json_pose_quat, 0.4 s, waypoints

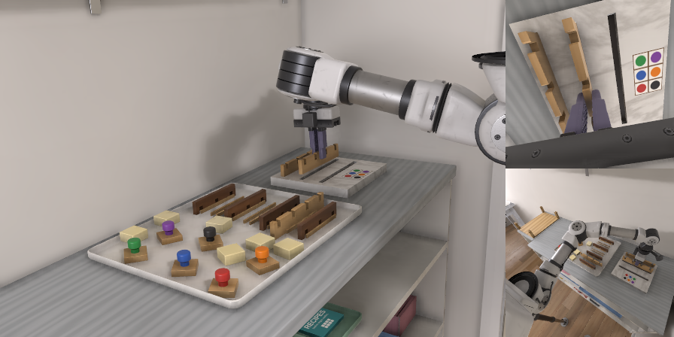R 715 -328 63, -7 3 -100, -99 8 7, 9. Base. Camera 168 886 435, 50 -81 -29, -86 -51 -6
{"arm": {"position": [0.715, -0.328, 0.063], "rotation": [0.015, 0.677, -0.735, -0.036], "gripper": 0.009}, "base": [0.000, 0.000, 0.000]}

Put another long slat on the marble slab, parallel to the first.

{"arm": {"position": [0.714, -0.329, 0.057], "rotation": [0.015, 0.677, -0.735, -0.034], "gripper": 0.000}}
